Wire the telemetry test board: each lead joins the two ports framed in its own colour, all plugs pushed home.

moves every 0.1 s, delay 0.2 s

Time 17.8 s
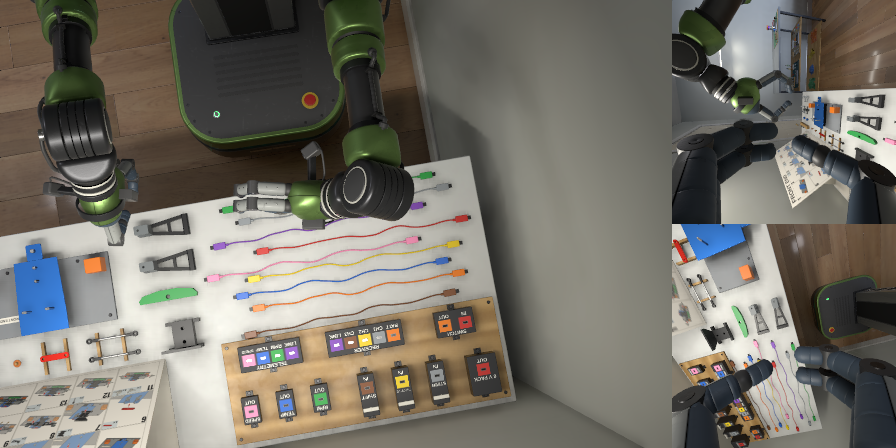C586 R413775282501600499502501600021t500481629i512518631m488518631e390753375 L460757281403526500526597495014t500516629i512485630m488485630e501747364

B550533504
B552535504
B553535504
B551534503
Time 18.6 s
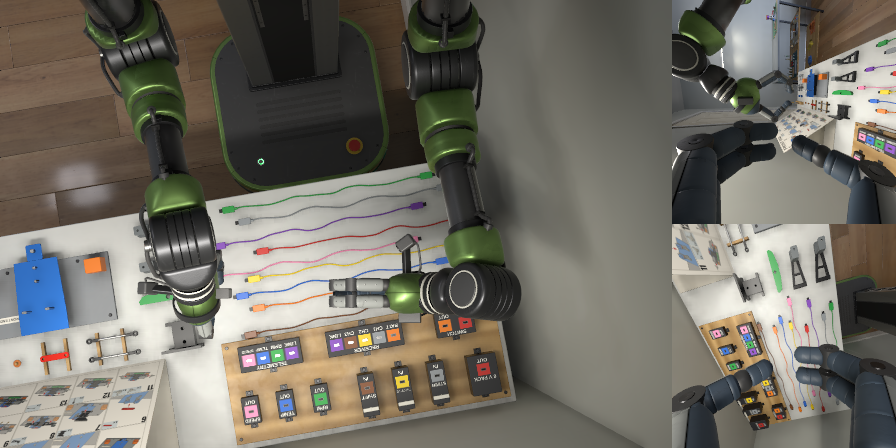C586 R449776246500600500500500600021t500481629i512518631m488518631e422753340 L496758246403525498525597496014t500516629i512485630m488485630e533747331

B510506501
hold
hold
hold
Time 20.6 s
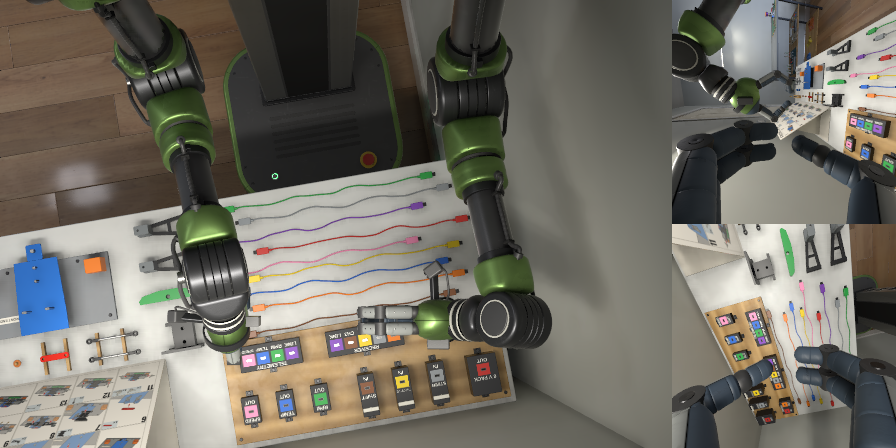C586 R457779238500600500499500600021t500481629i512518631m488518631e430756331 L504761238403525498525597496014t500516629i512485630m488485630e542749323

R500530501e500527500 L500530501e500526500
R500527501e500527499 L500528501e500526499
R500525501e500527499 L500525501e500526499
R500526501e500527499 L500526501e500526499
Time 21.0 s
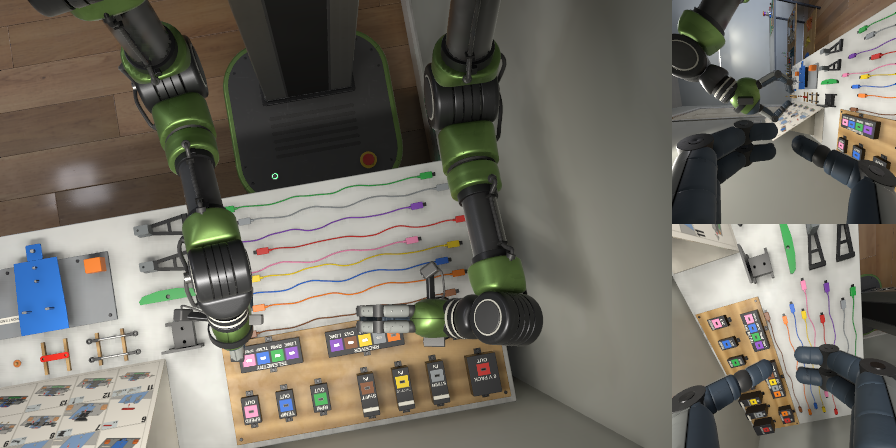C586 R457789238500600500499500600021t500481629i512518631m488518631e430765332 L504771238403525498525597496014t500516629i512485630m488485630e542758324

R500527501e500527499 L500526501e500526499
R500527501e500527499 L500527501e500526499
R499526501e500527499 L500525501e500526499
R499525501e500527499 L500526501e500526499
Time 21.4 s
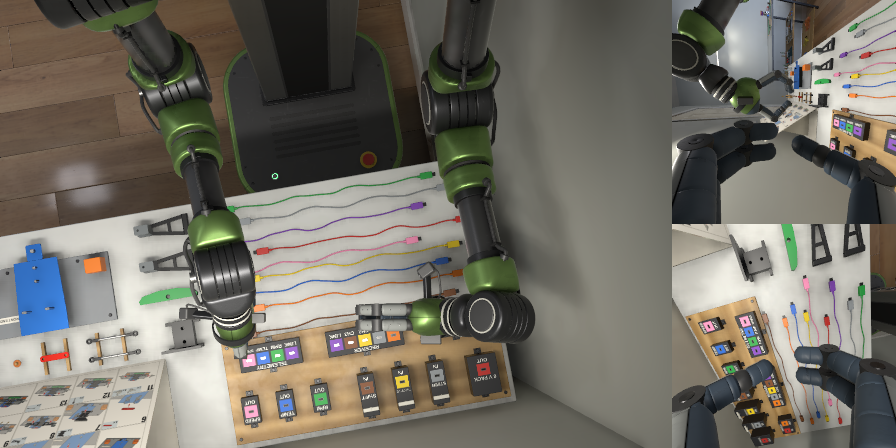C586 R457798238500600499499501600021t500481629i512518631m488518631e430774332 L504780238403525498525597496014t500516629i512485630m488485630e542767324

R499526501e500527499 L500526501e500526499
R500526501e500527499 L500526502e500526499
R500526501e500526499 L500525502e500526499
R500525501e501526498 L500525501e500526499
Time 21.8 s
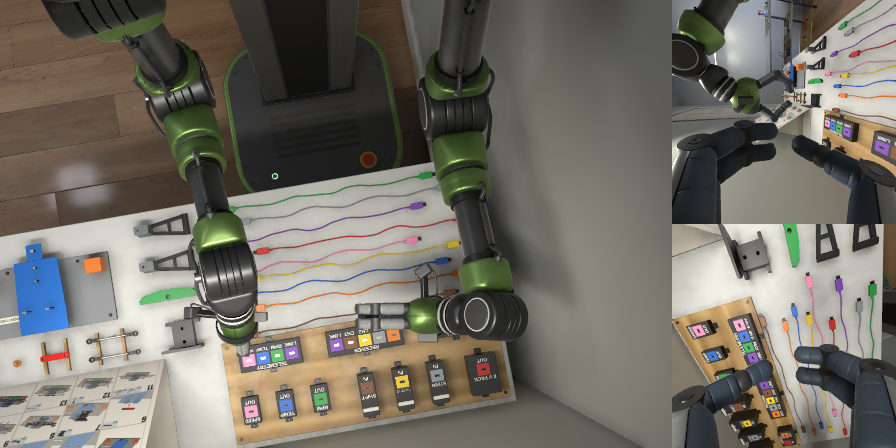C586 R457807238500600500499500600021t500481629i512518631m488518631e430783332 L504789238403525498525597496014t500516629i512485630m488485630e542776324

R500525501e501526498 L499525501e500526499
R500525501e500527499 L499526501e500526499
R500525501e500526499 L499525501e500526499
R500525501e500526499 L500525501e500526499
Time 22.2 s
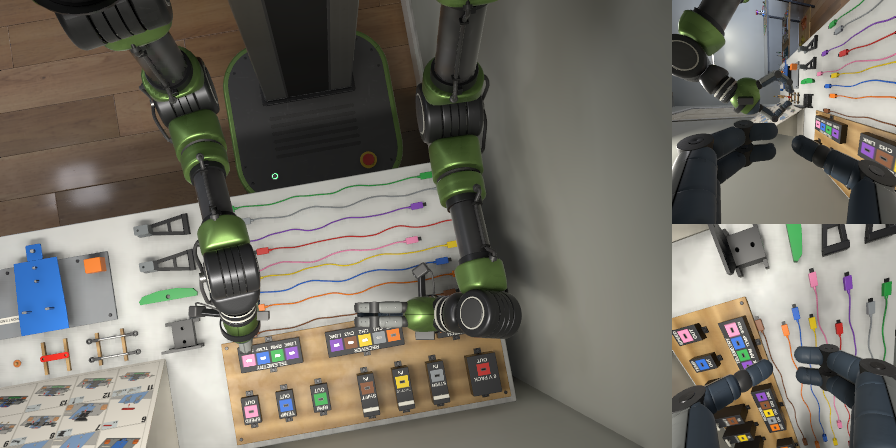C586 R457816238500600500499500600021t500481629i512518631m488518631e430792332 L504798238403525498525597496014t500516629i512485630m488485630e542785324

R500522501e501526498 L500522501e500525498
R500517501e501524496 L500517501e500524497
R500511501e501517497 L500511501e500516498
R500505501
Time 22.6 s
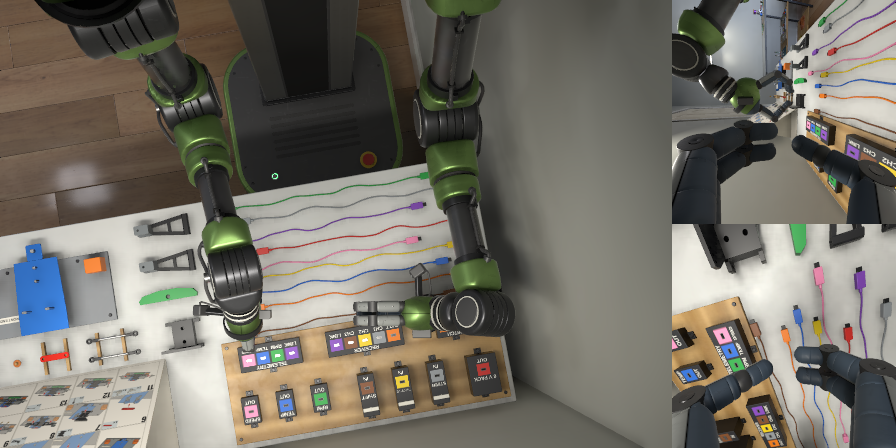C586 R457824238500600500499500600021t500481629i512518631m488518631e430801332 L504806238403525498525597496014t500516629i512485630m488485630e542794324

L500501501
hold
hold
hold
R500497501 L500497501
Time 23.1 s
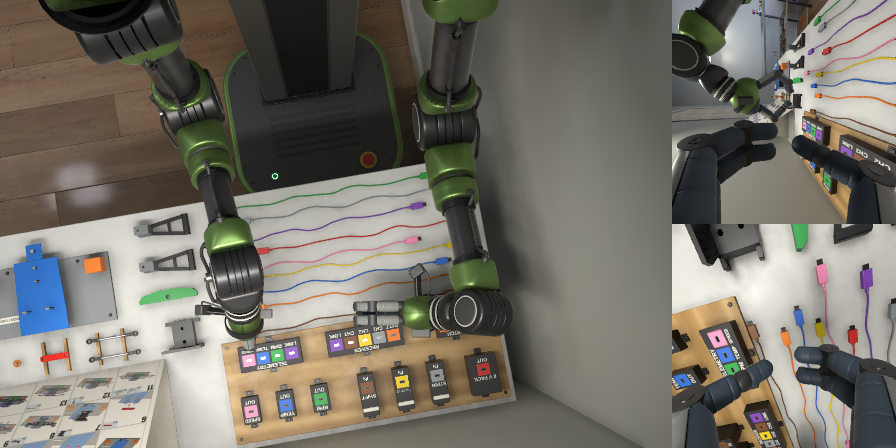C586 R457827238500600499499501600021t500481629i512518631m488518631e431805331 L504809238403525498525597496014t500516629i512485630m488485630e542798323

R500494501e500494499 L500494501e500494499
R500492501e500492499 L500491501e500491499
hold
hold
R499499501
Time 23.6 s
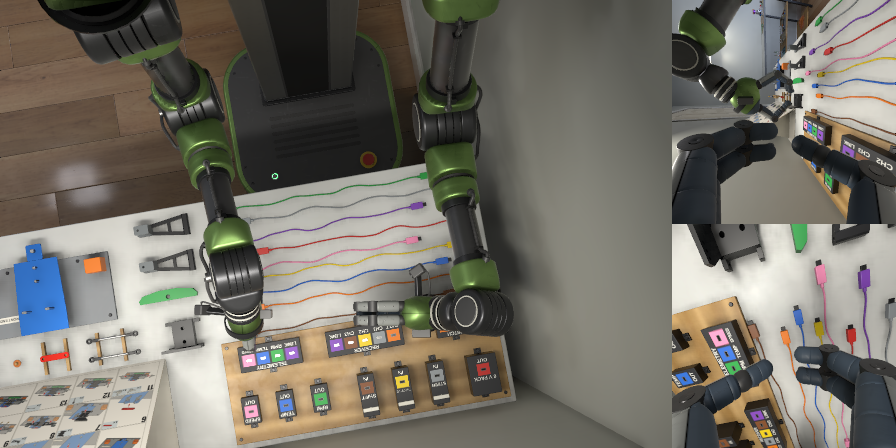C586 R457826238500600500499500600021t500481629i512518631m488518631e431803331 L504808238403525498525597496014t500516629i512485630m488485630e542797323

hold
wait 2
R500510501 L499503503
R500521502 L498506504
R500534502 L498507504
